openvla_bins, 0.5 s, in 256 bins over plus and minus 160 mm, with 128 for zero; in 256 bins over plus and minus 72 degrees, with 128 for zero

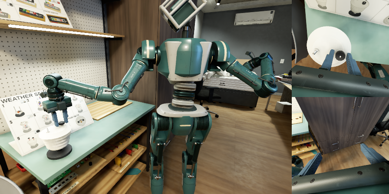R 698 -201 1165, -52 29 80, 69 -42 60, 110. L -417 124 730, -1 95 32, 57 -26 78, 35. Base. Camera 504, 1 -95 -31

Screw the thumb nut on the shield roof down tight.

128 128 128 128 128 128 255 128 128 128 129 31 96 80 128 128 128
